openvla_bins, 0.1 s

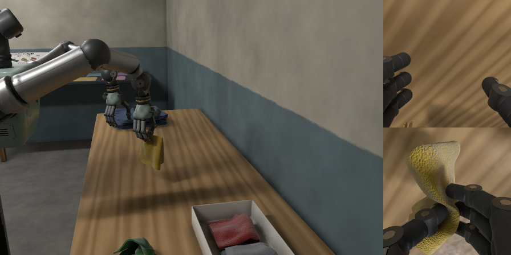R -186 38 1500, 7 95 30, -62 28 -73, 6, tips 0 -9 143, 23 8 144, 0 15 147, -23 8 145. L -349 -37 1761, 17 93 31, 68 -34 65, 79, tips 0 49 145, 23 -48 147, 0 -48 147, -23 -48 147. Base. Camera 674, 0 -96 -29

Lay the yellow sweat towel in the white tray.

128 126 125 129 138 130 0 128 128 128 128 128 128 128 128 128 128 128 128 128 128 128 128 128 128 161 128 128 128 128 128 128 128 128 128 128 128 128 128 128 128
